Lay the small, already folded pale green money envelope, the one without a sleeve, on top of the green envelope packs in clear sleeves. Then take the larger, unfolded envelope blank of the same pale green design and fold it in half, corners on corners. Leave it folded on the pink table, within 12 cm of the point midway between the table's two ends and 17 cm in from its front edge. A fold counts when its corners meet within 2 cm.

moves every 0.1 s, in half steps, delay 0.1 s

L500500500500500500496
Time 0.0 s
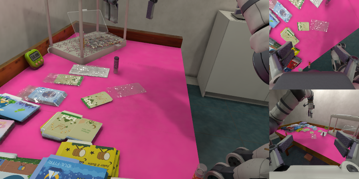C532 R614531460408507460460497592120e732541470 L500535397500600500580500561120e565491408

L496510500498508500500
L490524498494522502493
L486534496490534502500
L486536496488536504496
L486534498490536504500
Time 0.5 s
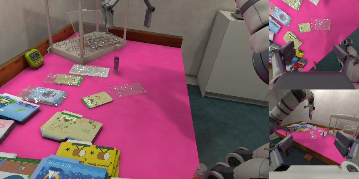C532 R614531460408507460460497592120e732541470 L497540396499600495589503546110e564492409

L486534498490536504497
L484536498490534504500e500516514
L484536498488534504497e500518516
L486536496488534504500e502516514
L486534496490536504496e504512510
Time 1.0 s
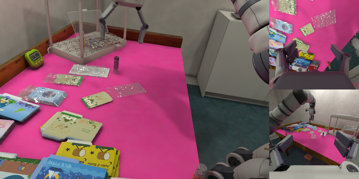C532 R614530460408507460460497592120e732541470 L493550396493599487598509515102e565495412

L486534498490536504500
L484534498490536504497
L484536498490534504500
L486536496490534504496
L486534498490536504500
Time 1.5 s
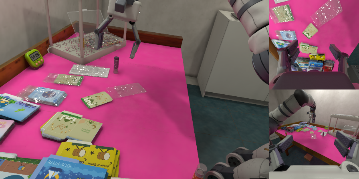C532 R614531460408507460460497592120e732541470 L489559395485597482598512481092e565498414

L486534498490534502497
L484534498490534504500e500514510
L484536498490534504496
L486534498488536504500
L486534498490536504497
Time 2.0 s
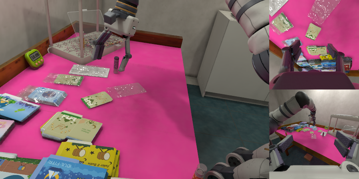C532 R614531460408507460460497592120e732541470 L485569395476595480586511450083e565501416

L486532498490536504500
L486530496490534504496
L486530496490534504500e492490490
L488530496490534504500e490480482
L482544494492528502500e476488481
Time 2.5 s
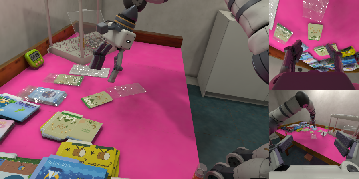C532 R614531460408507460460497592120e732541470 L482577394466592480565508425076e564500415

L474564487e456512487
L472572485500504500500e450526491
L476560485
L486536488
L494514494
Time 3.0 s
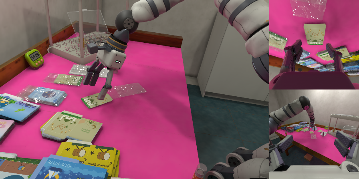C532 R614531460408507461460497592120e732541470 L476592391464591481558506418076e553503412

hold
L500500500
hold
L500504500
L500508498
L502510498
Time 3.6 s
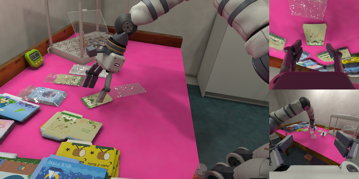C532 R614531460408507460460497592120e732541470 L475593390464591481558506419076e552504411

L502512498
L502512500
L500512500
L500512498
L500512498
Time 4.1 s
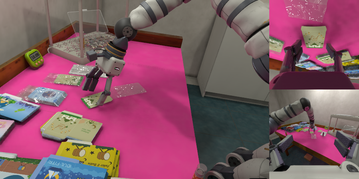C532 R614531460408507460460497592120e732541470 L475597390464591481558506419076e551505411

L500512500
L500512500
L500512500
L500500500
hold
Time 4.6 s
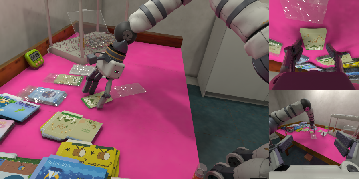C532 R614530460408507460460497592120e732541470 L475599390464591481558506419076e550506411

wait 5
L500502500
L500502500500500500493
hold
L502502500502500502486
hold
L502502500502500502479
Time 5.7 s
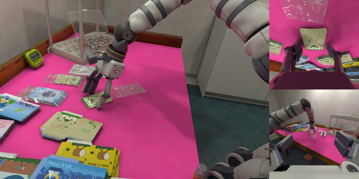C532 R614531460408507460460497592120e732541470 L475599390463591481558507419076e550506411

L498504504
L502504498502500500494
hold
hold
hold
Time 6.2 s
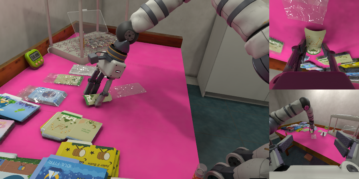C532 R614531460408507460460497592120e732541470 L476598390462591483557509419050e550504410

L498490500
L496474502
L494458504
L496458504
L496474504
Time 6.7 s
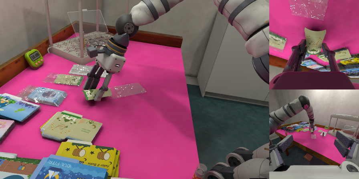C532 R614530460408507460460497592120e732541470 L475592391462591483557509419050e552502410

L496490502
hold
hold
L482484516
L463470533500502500500
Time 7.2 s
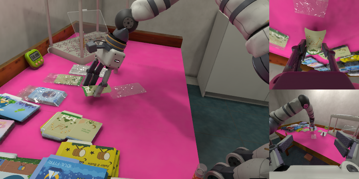C532 R614530460408507460460497592120e732541470 L474590391463591483558508419050e553501410

L457474539500512502500e488514502
L461488535500524504500e484506492
L463494533500532504500e480496483
L463498533500534504500e475494477
L461498535502536504500e469490469
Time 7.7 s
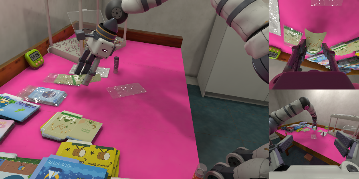C532 R614530460408507460460497592120e732541470 L464585401459590489542509410050e549504409

L461502537502536504500e465492463
L459500537502536506500e463492459
L461502537502536506500e459498457
L463502535502536504500e461500455
L465504533502536504500e461506455
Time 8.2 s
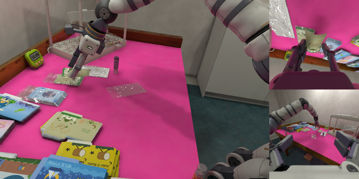C532 R614531460408507460460497592120e732541470 L454585410455589504512510401050e540503400

L463510535502530504500e459520461
L463520535502520504500e459534471
L467530529502510502500e466544483
L475532523502504502500e474542491
L488524512
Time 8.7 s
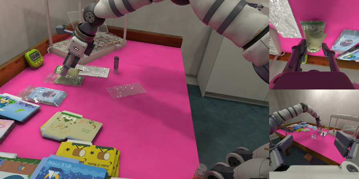C532 R614531460408507461460497592120e732541470 L445590418455588512493510401050e530510393

hold
hold
L500500500
hold
hold
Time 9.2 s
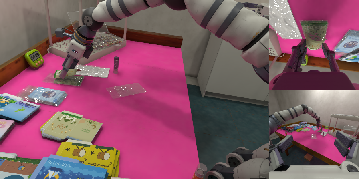C532 R614531460408507460460497592120e732541470 L444592419454588513492511401050e528513392

hold
hold
hold
hold
hold
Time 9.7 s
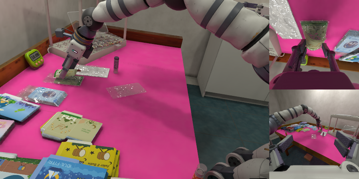C532 R614531460408507460460497592120e732541470 L444592419454588513492511401050e528513392

hold
hold
hold
hold
hold
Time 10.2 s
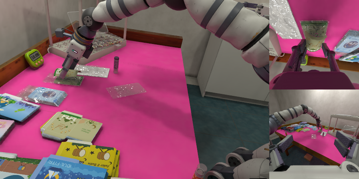C532 R614531460408507460460497592120e732541470 L444592419454588513492511401050e528513392

hold
hold
hold
L500510500
L500518498
L500522498
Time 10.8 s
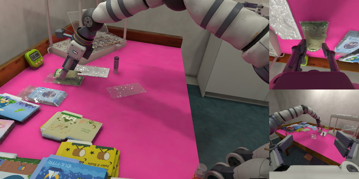C532 R614531460408507460460497592120e732541470 L444593419454588513492511401050e528514392

L500520498500500500512e492508492
L500514500498500500500e494508496
L498506500496498500522e498508502
L498502502496498500500e500508504
L498502502496498500519e500506500
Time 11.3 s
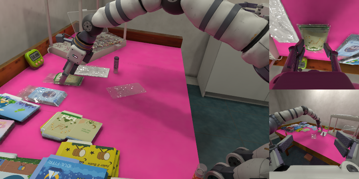C532 R614531460408507460460497592120e732541470 L444597419454588511493509401071e527516392

Le500504502
hold
L500500500
hold
hold
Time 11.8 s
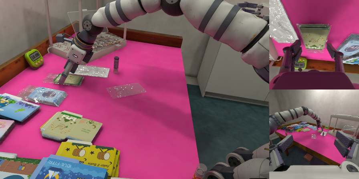C532 R614531460408507460460497592120e732541470 L443597419454588510494507400080e527517392

hold
L502474494500494500497
L506446482500488500490
L511436460498482498500
L518446438498476496480
L524466417498470496500
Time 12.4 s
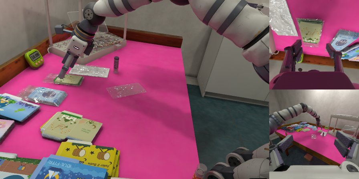C532 R614531460408507460460497592120e732541470 L445587414454589505503507400067e529510392

L530484403496466496490
L529496397496466496500
L531498395496468494489
L531496395496468494500e514474488
L533496393496466496489e512478490
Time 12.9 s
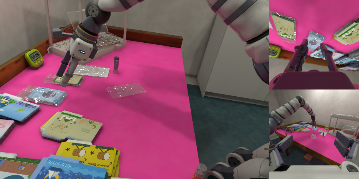C532 R614531460408507460460497592120e732541470 L452583388457590491531505405039e534498387

L531496395496466496500e508482488
L531498395496468496489e504486484
L531500395496466494500e500490484
L529504399496466494496e496496484
L522518409496470496500e486508484
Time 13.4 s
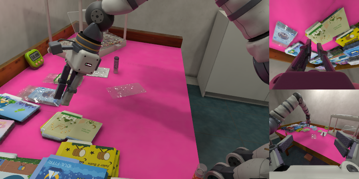C532 R614530460408507460460497592120e732541470 L460583362465591478558502418015e536493382

L512536422498476496500e476522485
L503544444498484498500
L497542466498490498500
L496526484
L498510496
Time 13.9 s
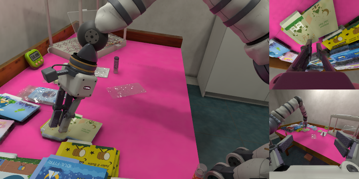C532 R614531460408507460460497592120e732541470 L462592346471591471570500429014e531497378

hold
hold
L500500500
L500504500
L500508502
L500512502500498500500
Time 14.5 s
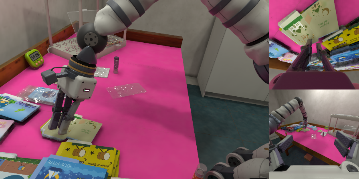C532 R614531460408507460460497592120e732541470 L462592346471591471570499429014e530499378

L500512502
L500512500
L500512500
L500500500
hold
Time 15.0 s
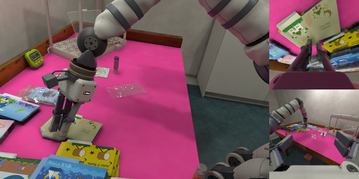C532 R615530460408507460460497592120e732541470 L462595347471591471571500429014e529500379

hold
hold
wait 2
L504502514500500502500
L511502532
L517502546
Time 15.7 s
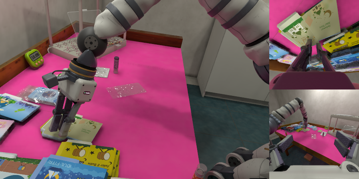C532 R614530460408507460460497592120e732541470 L462595348471591471570500429014e529500379

L519502556
L522502559
L522502559
L521506557
L523510555
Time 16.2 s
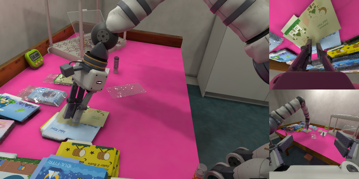C532 R614531460408507460460497592120e732541470 L467595361470591471571500429014e535499390

L523516551
L523516547
L521510541
L521504535500500500505
L517498524502496498500
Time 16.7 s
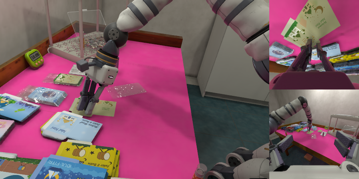C532 R614530460408507460460497592120e732541470 L473597374470591471571500429014e541500399

L508492512508492494519e504494500
L504490510514484492500e496492488
L506494512516478490514e489492480
L508496516518474490500e485494476
L508498516520474489518e485494476
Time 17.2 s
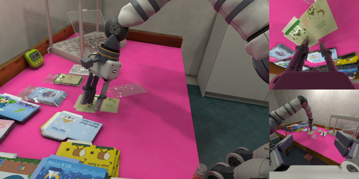C532 R614531460408507460460497592120e732541470 L476596379477594475578502437044e541499399

L508498514520474489500
L508498516520474489518
L508498516520474487500
L508498514518478490500
L506500508512486494500
